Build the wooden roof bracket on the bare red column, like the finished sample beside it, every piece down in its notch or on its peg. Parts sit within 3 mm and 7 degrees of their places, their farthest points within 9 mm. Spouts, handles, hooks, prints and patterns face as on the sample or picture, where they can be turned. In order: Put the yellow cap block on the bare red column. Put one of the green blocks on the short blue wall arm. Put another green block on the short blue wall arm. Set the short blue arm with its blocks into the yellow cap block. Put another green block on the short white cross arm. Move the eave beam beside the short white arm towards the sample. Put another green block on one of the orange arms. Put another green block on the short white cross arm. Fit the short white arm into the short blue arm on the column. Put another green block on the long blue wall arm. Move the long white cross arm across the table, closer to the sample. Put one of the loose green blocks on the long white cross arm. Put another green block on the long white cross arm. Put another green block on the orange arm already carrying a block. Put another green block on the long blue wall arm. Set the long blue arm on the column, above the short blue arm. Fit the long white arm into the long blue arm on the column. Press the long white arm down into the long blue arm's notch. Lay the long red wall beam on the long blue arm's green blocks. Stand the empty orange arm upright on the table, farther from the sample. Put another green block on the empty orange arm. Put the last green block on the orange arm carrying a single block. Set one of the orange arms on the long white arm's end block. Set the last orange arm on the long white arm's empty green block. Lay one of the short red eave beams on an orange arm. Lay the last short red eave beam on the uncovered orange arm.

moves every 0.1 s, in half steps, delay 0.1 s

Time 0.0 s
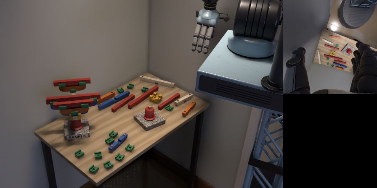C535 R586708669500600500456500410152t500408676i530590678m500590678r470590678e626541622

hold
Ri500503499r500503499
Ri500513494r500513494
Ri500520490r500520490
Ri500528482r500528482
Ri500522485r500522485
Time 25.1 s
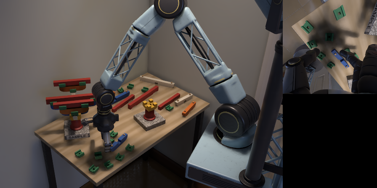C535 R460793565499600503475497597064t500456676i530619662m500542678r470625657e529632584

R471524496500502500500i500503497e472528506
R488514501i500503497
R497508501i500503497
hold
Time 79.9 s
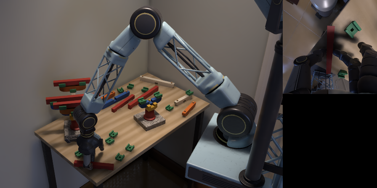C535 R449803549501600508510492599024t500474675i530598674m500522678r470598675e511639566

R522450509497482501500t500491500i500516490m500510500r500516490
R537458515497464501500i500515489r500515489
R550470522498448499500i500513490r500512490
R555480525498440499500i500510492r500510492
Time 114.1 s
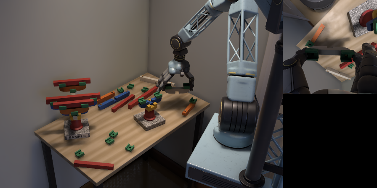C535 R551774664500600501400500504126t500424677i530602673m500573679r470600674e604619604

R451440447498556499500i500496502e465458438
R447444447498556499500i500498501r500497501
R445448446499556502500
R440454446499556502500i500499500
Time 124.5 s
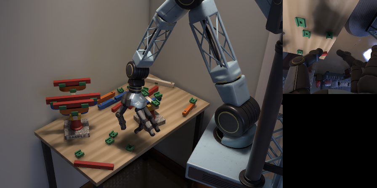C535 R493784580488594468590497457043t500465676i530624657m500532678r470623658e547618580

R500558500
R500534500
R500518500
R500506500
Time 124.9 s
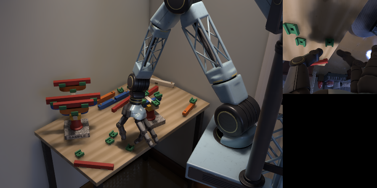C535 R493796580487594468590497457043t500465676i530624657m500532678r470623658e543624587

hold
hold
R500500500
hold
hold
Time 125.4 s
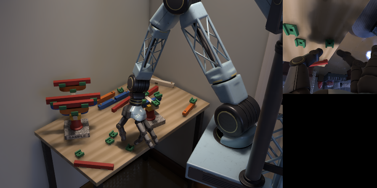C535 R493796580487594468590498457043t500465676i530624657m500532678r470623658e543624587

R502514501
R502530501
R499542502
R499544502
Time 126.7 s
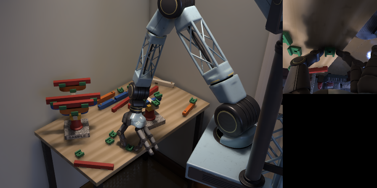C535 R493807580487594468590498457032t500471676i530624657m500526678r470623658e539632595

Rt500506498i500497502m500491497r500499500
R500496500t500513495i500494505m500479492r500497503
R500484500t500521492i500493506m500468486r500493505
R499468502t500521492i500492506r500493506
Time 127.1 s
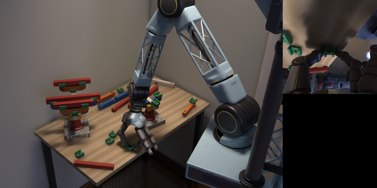C535 R493805580487594468590498457027t500473675i530620661m500523677r470619662e539631593

R496440507i500492506m500470487r500492506
R492418516i500492506r500492505e537446447
R477418540500502500500i500492505r500492505
R463434566500506500500i500492505r500492505
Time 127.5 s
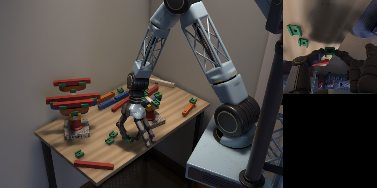C535 R491790584487594469590498456026t500474675i530610668m500523677r470609669e545621584

R447458592498510499500i500492505r500492505
R440476604500512500500i500492505r500492504
R438492610500512500500i500492504
R438498610500514500500i500492504r500496502e473540542
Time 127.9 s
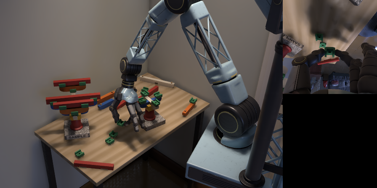C535 R479784605485594469586497449026t500474675i530601673m500523677r470599674e542624586

R438504610500514500500i500494503r500496502
R437506611501514503500
R438508610501514503500
R438510610502514501500
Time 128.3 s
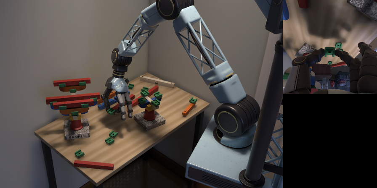C535 R465785628482594470580497441026t500474675i530595676m500523677r470596676e535635596

R439514610502514501500
R439516606502514501500e470568548
R444520597501514503500
R452522583501514503500
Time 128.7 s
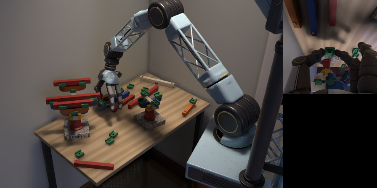C535 R452788651479594472574496433026t500474675i530595676m500523677r470596676e528649605

R466526556502510501500
R480524533
R493520514
R497512505501502503500
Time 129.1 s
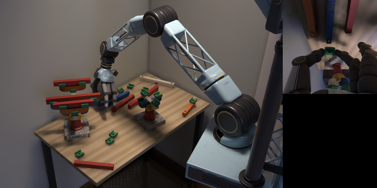C535 R447793660478594473571497430026t500474675i530595676m500523677r470596676e524658609

hold
R501500498502500501500
hold
hold
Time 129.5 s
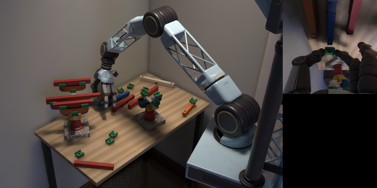C535 R447794660477594474571498430026t500474675i530595676m500523677r470596676e525658610

hold
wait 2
R507506508
R513512514501500498500
R515514515
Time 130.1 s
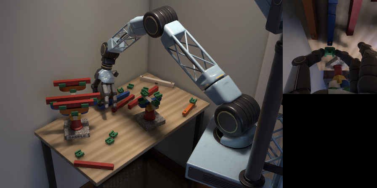C535 R449795661478594474571497430026t500474675i530595676m500523677r470596676e525659610

R511512510
R506510506
R501508503
R500508500
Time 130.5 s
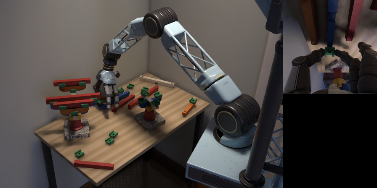C535 R450797663478594474571497430026t500474675i530595676m500523677r470596676e525661612

R500512500
R502514501
R502516501
R504516502
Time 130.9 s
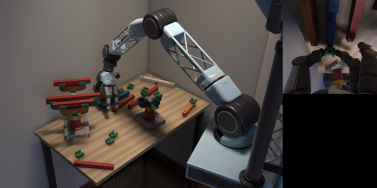C535 R450799663478594474571498430026t500474675i530595676m500523677r470596676e524662612

R502516501
hold
hold
R500504500
R500500500
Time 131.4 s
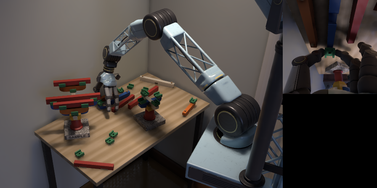C535 R450800663478594474571497429026t500474675i530595676m500523677r470596676e524662612

R500500500
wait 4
Rt500510497m500484495
R499502502t500501500m500499500
Rt500499500m500501500
R500502500
R500500500t500499500
R500496500t500499500m500500499
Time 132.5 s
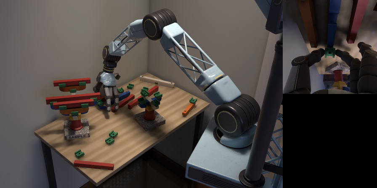C535 R450800663478594474571497430031t500472675i530595676m500526677r470596676e524663612

R502484501t500496500m500503500
R505472503t500496500
R523468517
R540474532498500499500i500513493m500503500r500513493
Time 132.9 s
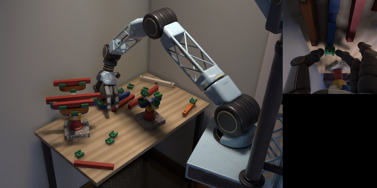C535 R451796664478594475571498430036t500469675i530595676m500528677r470596676e526660612

R555484545i500519489r500517490
R560494545t500499501i500520488m500502501r500522486
R548502537i500517488r500516489
R532502526i500512491m500501501r500512491
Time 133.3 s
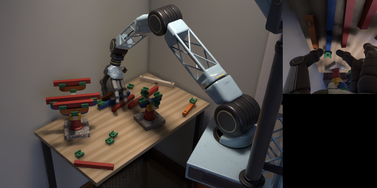C535 R462794673478594474571497429040t500467675i530614666m500531678r470615665e532659616

R516502513t500499500i500508493r500507494
R506500506i500505496e510500507
R502500501
hold
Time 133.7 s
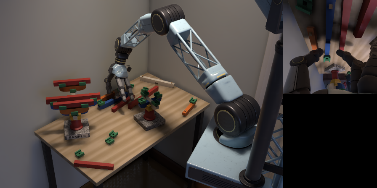C535 R465794675478594474571497430042t500466676i530624657m500531678r470624658e534659618

Rr500501499
hold
Rm500501500
Rt500492503i500495504m500509502r500496504
Rt500472507i500485512m500528505r500485512
Rt500454504i500479515m500541503r500473518
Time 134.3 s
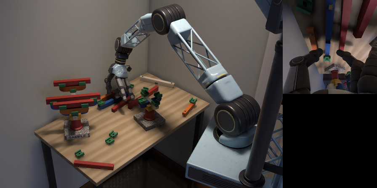C535 R466794675478594474571497430050t500463677i530622660m500536680r470623658e534659618

Rt500450498i500472517m500549498r500472517
Rt500466495i500478511m500535495
Rt500482495r500489505
Rt500489496
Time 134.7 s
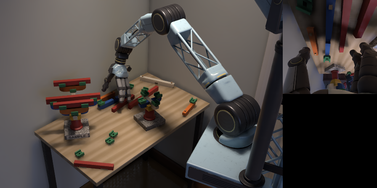C535 R466794675478594474571497430149t500414679i530593677m500587680r470595677e534659618

hold
R503500499t500498498i500498500m500499499r500497500
R514500499500498500500t500504499i500494500m500495499r500494500
R530498500502494501500t500508500i500491500m500492500r500492500
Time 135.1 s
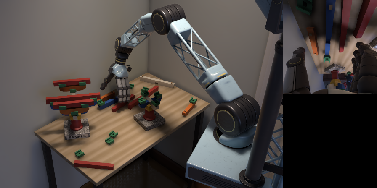C535 R466794675478594474571497430152t500409676i530589678m500589678r470589678e534658618

R552496509503480499500t500510500i500490500m500491500r500490500
R567496522505464496500t500511500i500490500m500490500r500490500
R574496535507450495500t500509500i500490500m500490500r500489500
R574496544509442496500t500507500i500490500m500489500r500490500
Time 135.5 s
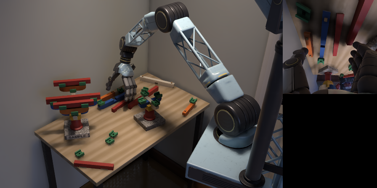C535 R478793678485595473583498444133t500420677i530576678m500577678r470577679e539657620

R571496549511440497500t500506500i500489500m500489500r500489500
R569498553511442497500t500506499i500489500m500489500r500489500
R566496555511442497500t500507499i500488500m500489500r500489500
R563496556510440498500t500508499i500488500m500489500r500489500
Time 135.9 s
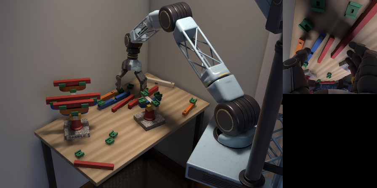C535 R493793689498597477599499485113t500428676i530564678m500564678r470564678e543659624

R562496558511440501500t500509500i500488500m500488500r500489500e533502520
R561496560511440501500t500509500i500488500m500488500r500489500e537500520
R558496562512440504500t500510500i500489500m500488500r500489500
R552498564512442504500t500510500i500489500m500489500r500488500
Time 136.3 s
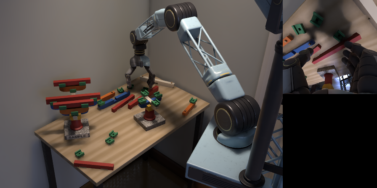C535 R507792702506599485595499530090t500437676i530549678m500550678r470551678e550659628

R551498566511442506500t500511500i500488500m500488500r500488500
R549498566508440506500t500510500i500488500m500488500r500488500
R544500566507440508500t500510500i500488500m500488500r500488500
R539502568507440508500t500511500i500488500m500488500r500488500
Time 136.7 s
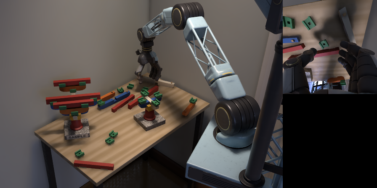C535 R518792717506600494573500568065t500448676i530536678m500536678r470537678e559662634

R531506566507444508500t500512500i500495500m500494500r500494500
R522510561507452508500t500512500i500495500m500494500r500494500
R511516549503468506500t500512500i500497500
R500518534503482504500t500512500
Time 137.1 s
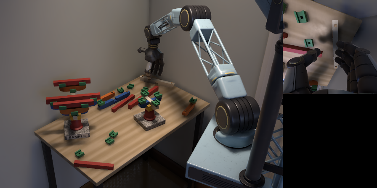C535 R523793731501600500542500591043t500461676i530527678m500527678r470528678e567669640

R495516518t500502499m500498499r500497499
R497510505t500508498i500495499m500495499r500495499
Rt500503500i500499500m500500499r500499500
Rt500504500m500501500r500501500
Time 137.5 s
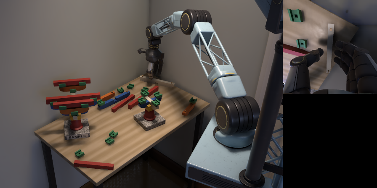C535 R523796734500600500537500593031t500469675i530524678m500523678r470523678e567672642

R500500500500500500500t500500501i500501500m500501500r500501500
Rt500505499i500498499m500497500r500498499
Rt500501500i500501500m500501500r500501500
Rt500502499i500501500m500501500r500499500
Rt500500501m500502501r500502501
hold
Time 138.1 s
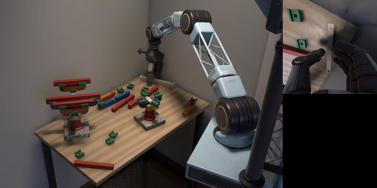C535 R523796734500600500537500593029t500472676i530524678m500525678r470525678e567672642

R501498498
R506490497497500496500i500501500
R514484494496500491500e496498498
R521482491495500484500e489502499
R526486489492500480500e481508497
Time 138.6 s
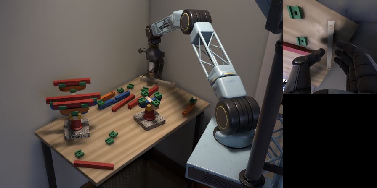C535 R526794733506600498537500593029t500472676i530525678m500525678r470525678e566671641

R518502491494500486500
R508518497497500494500
R503520499
R500512500
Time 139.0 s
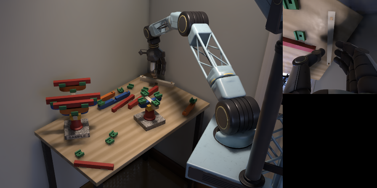C535 R529796732512599495538500593029t500472676i530525678m500525678r470525678e564674642

hold
hold
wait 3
R500510500
R500522500
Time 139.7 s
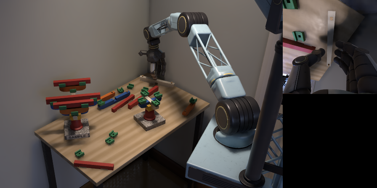C535 R529796732512599495538500593029t500472676i530525678m500525678r470525678e564675642

R500532500
R500532500
R501526498
R500516500501500498500
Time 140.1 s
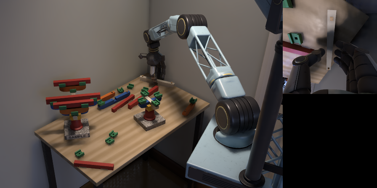C535 R529803732513599495538500593029t500472676i530525678m500525678r470525678e563679643

R500508500
hold
hold
hold
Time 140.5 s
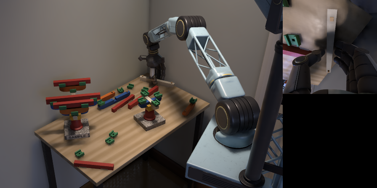C535 R529804732513599495538499593029t500472676i530525678m500525678r470525678e562680643

R500502500t500503500i500499501m500498500r500498500
Rt500506500i500495501m500494500r500494500
Rt500509500i500492500m500491500r500491500
Rt500506500i500489500m500494500r500494500
Rt500506500i500494500m500494500r500494500
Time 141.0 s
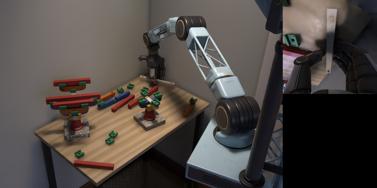C535 R529805732513599495538499593018t500478676i530520678m500519679r470519679e562680643

R500498500t500502499i500499499m500498499r500498499
R499486497t500510496i500497498m500495498r500495498
R498468495t500517492i500493496m500492496r500492496
R495440479t500520491i500490496m500490496r500490496
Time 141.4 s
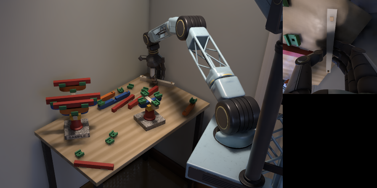C535 R529803732513599495538499593015t500479676i530518678m500518678r470517678e562677642

R490420459500498500500t500520491i500490496m500489496r500490496
R483414434500492500500t500521491i500489496m500488496r500489496
R478422414500484500500r500488496e508396446
R475430398498480499500t500521491
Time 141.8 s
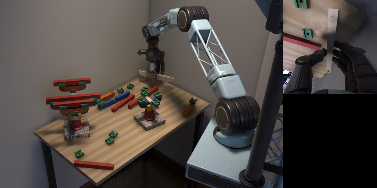C535 R526787721513599497534499594014t500481675i530518678m500517678r470517678e563658633

R476434392498478499500
R473440388500476500500
R472446386500474500500
R470450385498474499500e506424429
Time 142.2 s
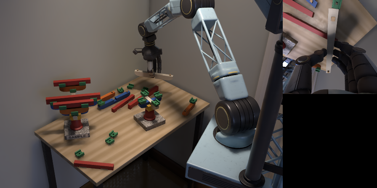C535 R521774698513599500517498598013t500481675i530518678m500517678r470517678e564637617

R470452385498476499500e508432429
R471456383498476499500e509436428
R470458382498474499500e507442427
R470460382498474499500e507446427
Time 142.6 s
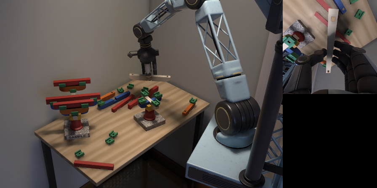C535 R515764674514599503498497600013t500481675i530518678m500517678r470517678e566623601

R470464382500474500500e509450428
R471468379500474500500e511454429
R471472379500474500500e508460429
R470476380498474499500e508466434
